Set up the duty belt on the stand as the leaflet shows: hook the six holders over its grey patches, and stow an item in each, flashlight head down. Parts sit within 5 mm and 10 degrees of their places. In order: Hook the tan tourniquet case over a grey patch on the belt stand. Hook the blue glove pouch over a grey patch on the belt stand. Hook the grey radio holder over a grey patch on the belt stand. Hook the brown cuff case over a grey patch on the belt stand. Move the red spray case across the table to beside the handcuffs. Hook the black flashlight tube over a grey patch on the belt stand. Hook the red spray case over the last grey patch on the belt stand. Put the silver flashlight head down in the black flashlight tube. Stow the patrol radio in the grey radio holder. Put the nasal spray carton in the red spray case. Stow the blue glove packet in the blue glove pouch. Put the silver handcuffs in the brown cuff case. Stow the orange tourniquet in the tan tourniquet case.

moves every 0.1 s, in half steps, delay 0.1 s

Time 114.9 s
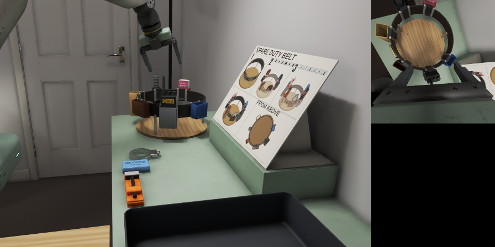C519 R479540529529594520596471495103e398470454

R468516395463492503500e465478484
R467520393462492504500e466482486
R467522396462492506500e469484489
R467528398463492508500
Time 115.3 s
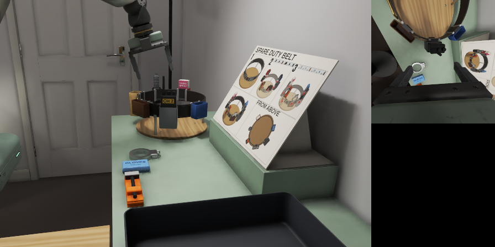C519 R472543506527596495596474509103e389465450

R467534400462492509500
R469546408462492509500
R471560418463492510500
R478574426465494511500
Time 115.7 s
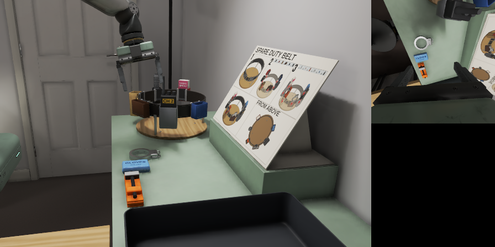C519 R465552484522593470596483520103e387464450

R485586436467494510500
R490592445471494510500e555528510
R495600451477496507500e561536509
R499596458485498506500e557538511
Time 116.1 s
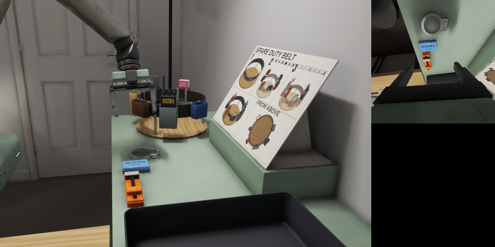C519 R462571470517585450596497527103e398470452

R501584470493500504500e548534509
R502566479496500502500e538526508
R503548485e527518504
R503526492e513510500
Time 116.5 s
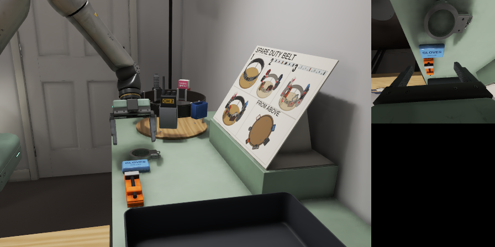C519 R463589464515582445596501528103e407476454

R501510497
hold
hold
hold
R500514496500504500500
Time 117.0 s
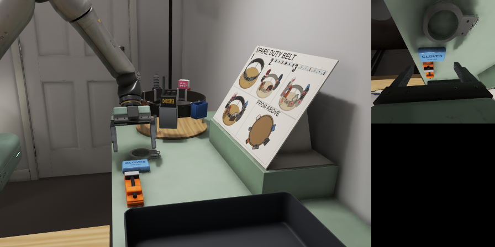C519 R463591463515582445596501528103e408477454

R499532489500510500500
R502544486500510500500
R502548486
R503540487499502498500
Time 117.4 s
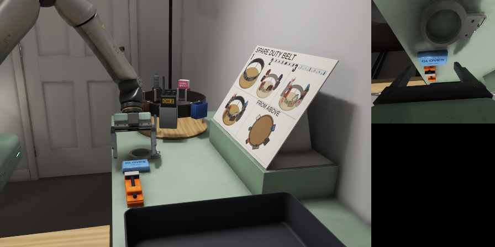C519 R463598461512582444598501522103e413481455

R503528492
R501516497
R502506499502500499460
R499502498502500499460
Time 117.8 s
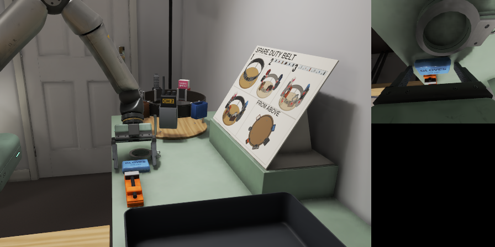C519 R463604459512582444598500522103e415484456

R499502498500500500460
R500500500500500500490
R500500500500500500490
R500500500500500500490
hold
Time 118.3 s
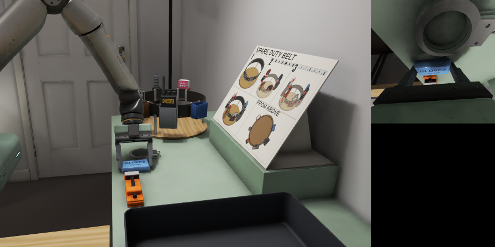C519 R463604459513582444598500522080e415483456

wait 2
R500482500
R502462499499496503500e484480486
R504456500497480511500e482478482
R508460503493466517500e481482485
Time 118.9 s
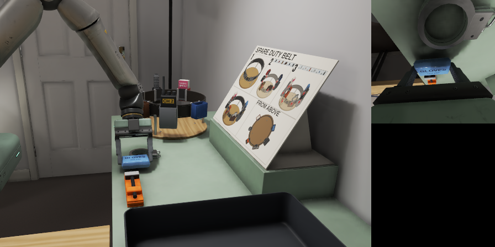C519 R464597459514582444596503528080e412480454

R512466505490454521500
R517474507490444523500
R520482508487442527500
R521488510485442528500
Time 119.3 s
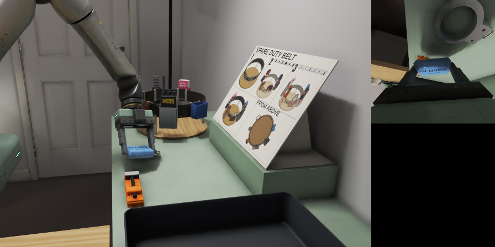C519 R467591460521580444575523562080e409478452

R522490511484442526500
R522492511482444525500
R523494510482444525500e510506493
R523496510480442526500
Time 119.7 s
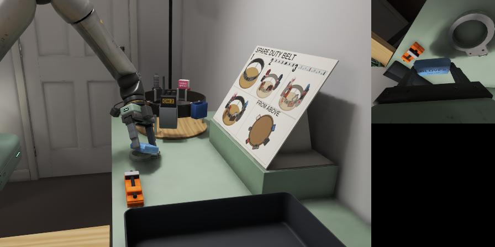C519 R472589463530578445534545582080e410478451

R522496509478444527500
R523496510477444525500
R523498510477444525500
R522498511475444526500
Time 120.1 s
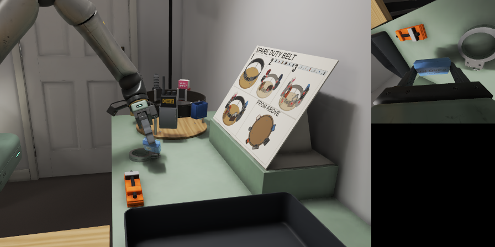C519 R477589465538576446487562578080e412479451

R524498512473446525500
R523498510472446524500e510510497
R523498510472446524500
R523498510470448525500
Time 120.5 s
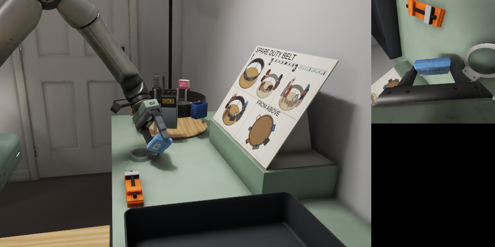C519 R483588467546572448446569549080e413481451

R524498512469448523500
R523500510467448524500
R522500509464448523500
R523500510464450523500
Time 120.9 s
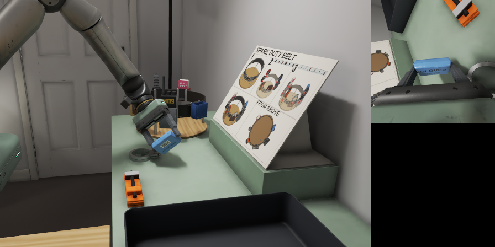C519 R488588470553568450423563504080e415483452

R522500511464450523500
R522500511462450522500e510508502
R523502510461452520500
R523504510461452520500
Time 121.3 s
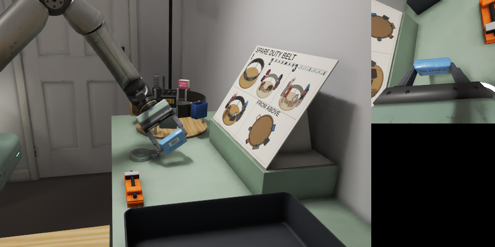C519 R493588472561564452421544457080e417485453

R523504513459454521500
R522506511460456518500
R521512510465462516500
R515516508471470513500
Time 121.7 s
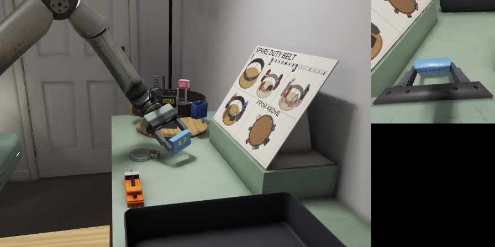C519 R498590475567559455437515424080e419488456

R512516505480480508500
R506512504489488505500
R503506501495494503500
R501502502
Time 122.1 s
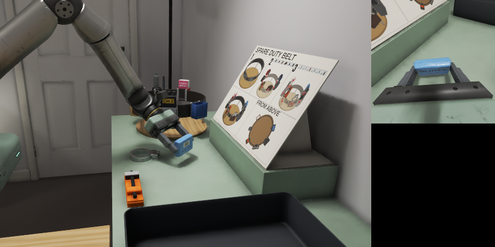C519 R500593476569558456445503417080e420490458

hold
R500500500500500500500
R500502500
R502510499496498502500
R503520501495496503500
